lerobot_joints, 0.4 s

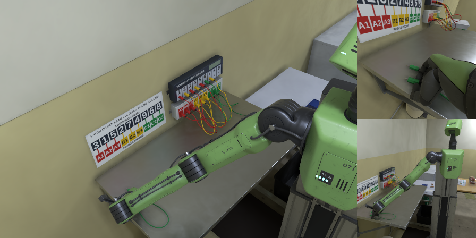R joints 18 41 50 -100 159, 319 -640 -3, 4 -46 -89, -100 -10 1, 3, tips 18 33 106, 19 59 108, 7 43 74, -10 40 66. Torso joints 838. Base. Camera 695 34 1030, -56 -52 -65, -62 78 -8
{"j1.pos": 17.9, "j2.pos": 41.0, "j3.pos": 50.5, "j4.pos": -99.6, "j5.pos": 159.4, "grip.pos": 4, "thumb_x.pos": 17.7, "thumb_y.pos": 32.6, "thumb_z.pos": 106.1, "index_x.pos": 18.8, "index_y.pos": 58.7, "index_z.pos": 107.9, "middle_x.pos": 6.5, "middle_y.pos": 43.5, "middle_z.pos": 73.6, "ring_x.pos": -9.9, "ring_y.pos": 40.1, "ring_z.pos": 65.9, "t1.pos": 837.5, "forward.pos": 0.0, "left.pos": 0.0, "turn_left.pos": 0.0}

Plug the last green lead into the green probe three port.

{"j1.pos": 18.0, "j2.pos": 41.0, "j3.pos": 50.3, "j4.pos": -99.6, "j5.pos": 159.4, "grip.pos": 0, "thumb_x.pos": 17.7, "thumb_y.pos": 36.8, "thumb_z.pos": 104.0, "index_x.pos": 18.8, "index_y.pos": 54.3, "index_z.pos": 105.3, "middle_x.pos": 6.6, "middle_y.pos": 43.5, "middle_z.pos": 68.4, "ring_x.pos": -9.9, "ring_y.pos": 40.2, "ring_z.pos": 60.7, "t1.pos": 837.5, "forward.pos": 0.0, "left.pos": 0.0, "turn_left.pos": 0.0}
